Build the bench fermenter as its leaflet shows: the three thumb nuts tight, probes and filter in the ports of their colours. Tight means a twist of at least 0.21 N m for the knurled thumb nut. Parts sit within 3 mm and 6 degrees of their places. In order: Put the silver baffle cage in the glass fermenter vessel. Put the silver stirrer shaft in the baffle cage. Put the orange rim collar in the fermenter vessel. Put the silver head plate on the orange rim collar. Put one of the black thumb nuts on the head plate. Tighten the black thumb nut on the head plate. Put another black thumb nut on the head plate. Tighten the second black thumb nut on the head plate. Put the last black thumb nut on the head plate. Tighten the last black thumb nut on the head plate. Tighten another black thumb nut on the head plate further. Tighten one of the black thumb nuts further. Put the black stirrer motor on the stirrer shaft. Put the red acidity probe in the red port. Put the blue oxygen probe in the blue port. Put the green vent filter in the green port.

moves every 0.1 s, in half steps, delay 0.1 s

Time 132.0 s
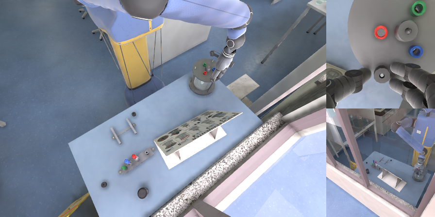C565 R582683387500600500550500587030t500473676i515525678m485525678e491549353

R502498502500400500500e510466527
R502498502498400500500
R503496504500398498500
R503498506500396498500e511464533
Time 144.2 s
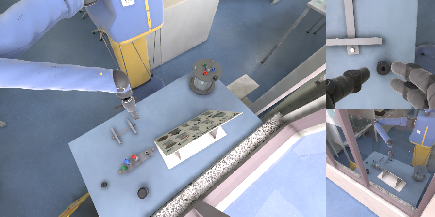C565 R454721345499600500449500586034t500471676i515527678m485528678e363587322

R500518502
hold
hold
hold
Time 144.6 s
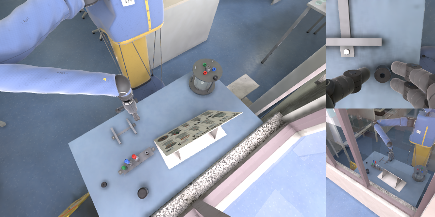C565 R454726345499600500448500586034t500471676i515527678m485528678e364590322

R501498504t500504500i500496500m500496500
R501500504
Rt500504500m500496500
Rt500504500i500496500m500496500
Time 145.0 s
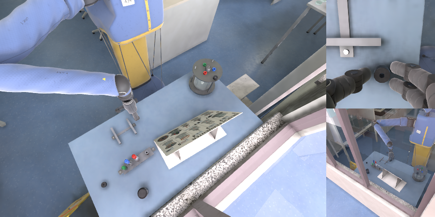C565 R454726345499600500448500586028t500474676i515524678m485525678e363590322

Rt500504500i500496500m500496500
Rt500504500m500496500
Rt500504500i500496500m500496500
Rt500501500i500496500m500496500
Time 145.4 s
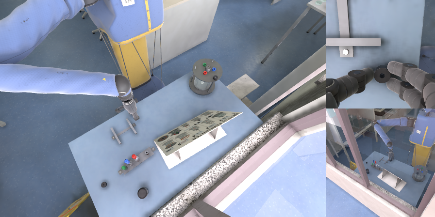C565 R454726345499600500448500586020t500478676i515520678m485521678e363590322

Rt500499500i500501500m500499500
R500494502t500507498i500496499m500496499
R500480502t500515494i500491496m500491496
R503460504500498500500t500517493i500488496m500489496
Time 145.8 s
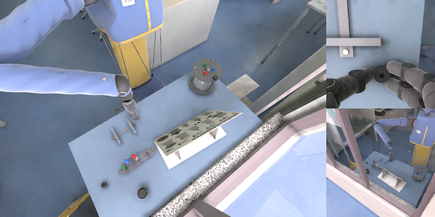C565 R454726345499600500448500586017t500480676i515519678m485519678e363589322

R514436512500488500500m500489496
R528418522500476500500t500515494i500487495m500488496e510452500
R546412534500462500500t500516493i500485494m500487495e540444496
R559416540500450502500
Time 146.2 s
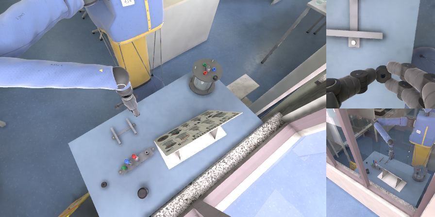C565 R457714347500600500441501581014t500482675i515519678m485518677e364583322

R568424546500442502500
R570430550500438502500
R573434552500436500500e582446494
R575438553502434500500
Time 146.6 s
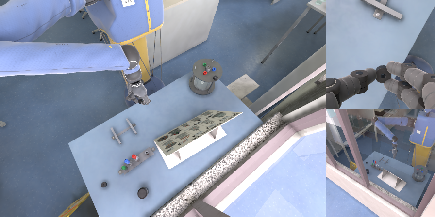C565 R471698356500600499414500551013t500482675i515519677m485517677e379572320

R579440555502432500500
R579444555500432500500
R581446554500432500500e592454508
R581452556500430500500e593454512
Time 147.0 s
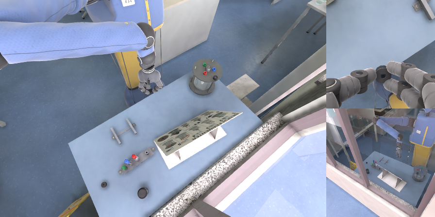C565 R487685367500600499400500502013t500482675i515519677m485516677e400560320

R582454558502428500500e592460516
R582456558502428500500e588466519
R584458558500428500500e590468523
R584460558500426500500i500484494m500490497e589468527
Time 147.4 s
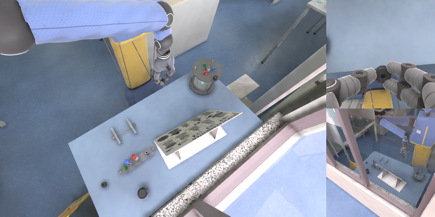C565 R505675378500600500413500451013t500482675i515519677m485515676e423550324

R586464560500426500500e589470529
R588468561502424498500e588474533
R588474561502424498500e589478537
R588480561500424498500e589480541
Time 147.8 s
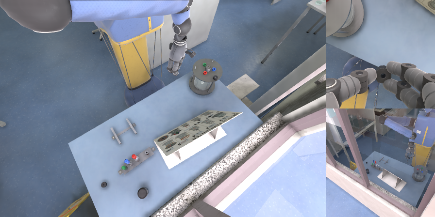C565 R524668390499600500452499412012t500482675i515519677m485515677e445542331

R588490561500424500500e591488543
R586502560500424500500e589496541
R570520550502438498500e576508535
R552534539502454498500e560520523
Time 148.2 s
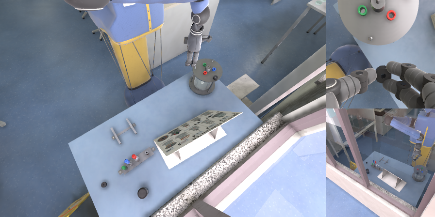C565 R543666403499600500508500400012t500482675i515519677m485514677e466538342

R530538522500472498500
R514530510500488498500
R503516506m500493497
R499506504
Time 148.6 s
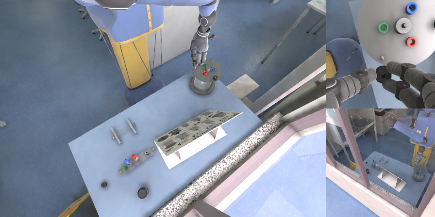C565 R551673408499600500531500405012t500482675i515519677m485514677e476542346

R499500504500500498500
hold
R500498502500498500500
R503500504500490500500
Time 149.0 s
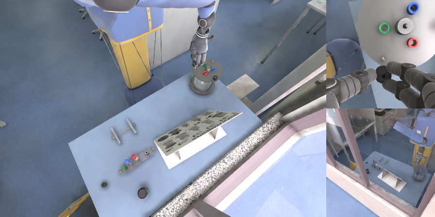C565 R551674408500600500531500405012t500482675i515519677m485514676e476543345

R505504505500482500500
R507506507500474500500
R509506507500470500500
R509506507500468500500
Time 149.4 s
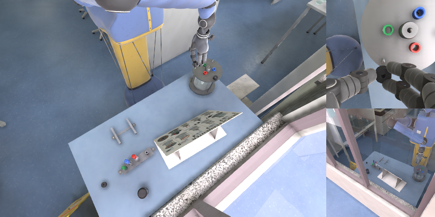C565 R552675409500600500543500410012t500482675i515519677m485514676e477543346

R509508507500468500500
R509512505500474500500
R507516505500480500500
R503518504
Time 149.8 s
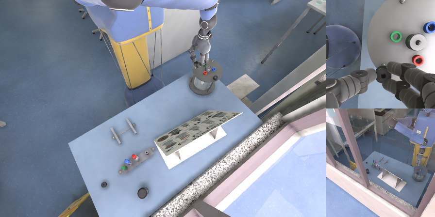C565 R554678409500600500563501422012t500482675i515519677m485514676e480544347

R501518504498496498500
R501516504
R501514504500502500500t500516494i500483494
R502508502500512500500
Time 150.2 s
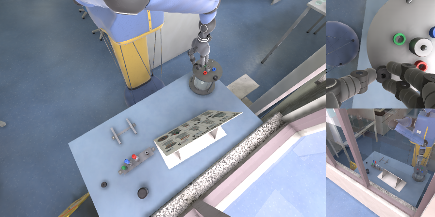C565 R554682409500600500566500425012t500482675i515519677m485514676e482546347

R502502502500526500500
R505498503500548500500
R505498503500570500500e498518490
R505498503500586500500
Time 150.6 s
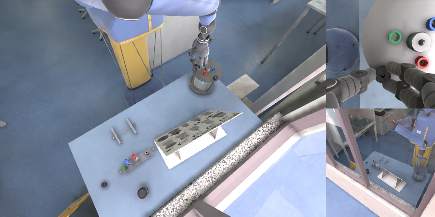C565 R554683409500600500549500413012t500482676i515518677m485514676e482549346

R505498503500594500500
R505498503500598500500
R507498503500598502500
R506498501500598502500e500526490
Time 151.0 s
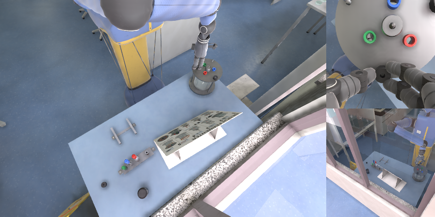C565 R554683409500600500475500403013t500481676i515518677m485515677e482556343

R506498501500598500500
R504498501500598500500
R504498499500598500500
R504498499500598500500e497524490
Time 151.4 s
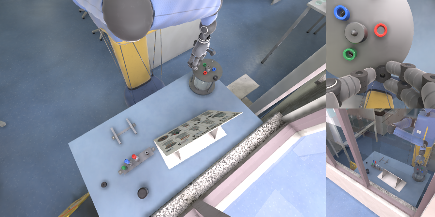C565 R555683409500600500423500436013t500481676i515518677m485516677e481560341

R504498499500598500500
R502498500500598500500
R502498498500598502500
R502498498500598502500
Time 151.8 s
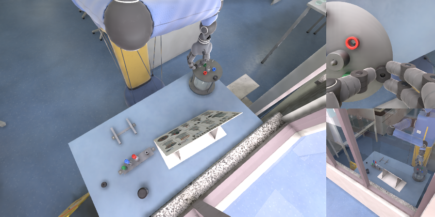C565 R555683409500600500400500504013t500481676i515518677m485516677e481565339

R500498500498598500500e497520492
R500498500498596500500e497512494
R500498500500592500500e499478506
R498498500500590500500
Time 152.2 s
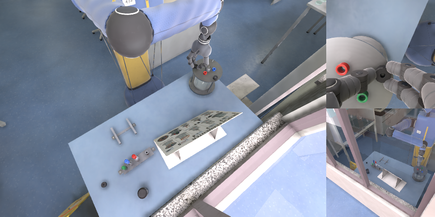C565 R555683408500600500428500569013t500482676i515518678m485516677e480569338

R498498502500592500500e498504498
R498498502500596502500
R498498502500594502500
R499498504500592500500e498490502
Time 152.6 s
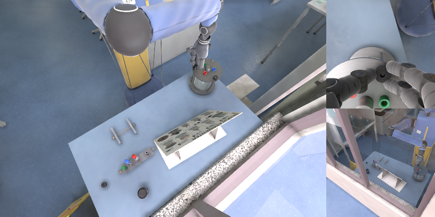C565 R555683408500600500498500600013t500482676i515518678m485517677e480570337

R499498504500592500500e499472508
R499498506500594500500
R499498506500594500500
R499498506500594500500e497524490
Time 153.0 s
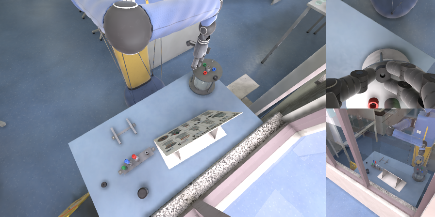C565 R554683408500600500555500583013t500481676i515518678m485516677e480567338

R501498506500592502500e500490502
R501498506502590502500e499476506
R501498506500594500500
R501498506500596500500e497520492
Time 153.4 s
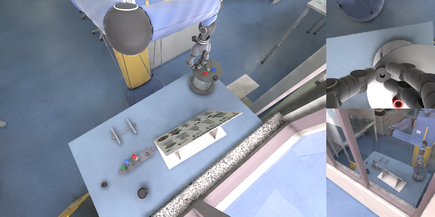C565 R554683408500600500598500521013t500481676i515518678m485516677e480567338

R503498506500588500500e500492502
R503498506500576500500e503446518
R503498506500552500500e501440520
R503498506500524500500
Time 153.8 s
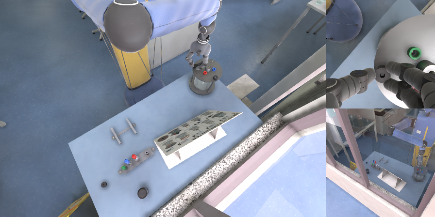C565 R554683409500600500592500461013t500481676i515517678m485516677e481559341

hold
R503498504
Ri500485493m500492497
R503498504500496500500t500508497i500493497m500496499
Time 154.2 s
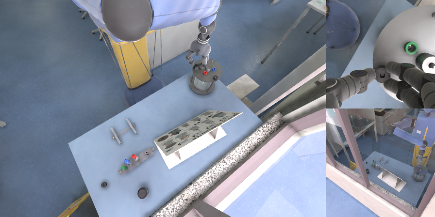C565 R554683409500600500589500455013t500481676i515517678m485516677e481559342

R503498504500494500500t500499500i500500501m500501500
R503498504500494500500t500498500i500501500m500502500
R503498504500492500500t500498500i500503500m500503500
R501498504500476500500t500497500i500504500m500504500
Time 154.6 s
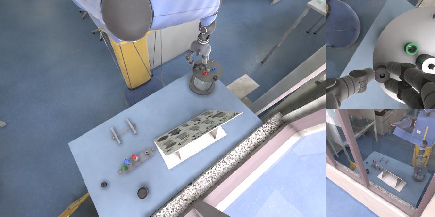C565 R554683409500600500590500457017t500479677i515518678m485518677e481558342

R500496502500452500500t500495500i500507500m500506500e496486503
R498498500500430500500t500495499i500505500m500507500
R498498500500412500500t500497500m500505501e497478507
R500498500500404500500m500502501
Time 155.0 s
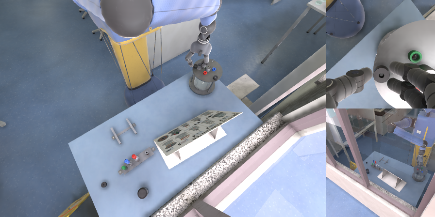C565 R554683409500600500600500497029t500473676i515525678m485524677e481554343

R502496502500404498500e500474510
R502500502500404498500
R502498502500402500500e502474512
R500498502500404500500
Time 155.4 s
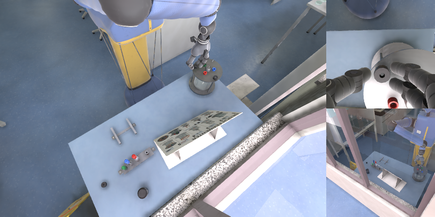C565 R554683408500600500582500557030t500473677i515525678m485526678e481550345

R502498502500404500500e502474514
R502498502500402500500
R502498502500402500500e502472516
R502498502500404498500
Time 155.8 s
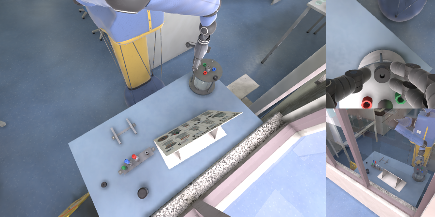C565 R554683408499600500523500597030t500473677i515525678m485526678e482544348

R503498504500404498500e505474517
R503498506500402498500
R503496504500404500500e505472521
R503498504500404500500
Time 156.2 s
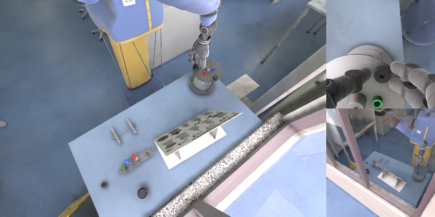C565 R555683408500600500445500584030t500473677i515525678m485526678e483536354

R503498504500402498500e506472523
R501498504500402498500
R501498506500402500500
R499498506500400500500e508474525
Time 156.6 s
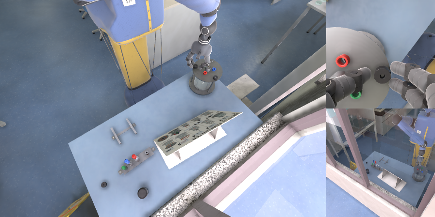C565 R555683408500600500406500534030t500473677i515525678m485526678e484531358

R501498506500398498500
R499498506500398498500e507472529
R499498506500398500500
R499496504500400500500e507472529
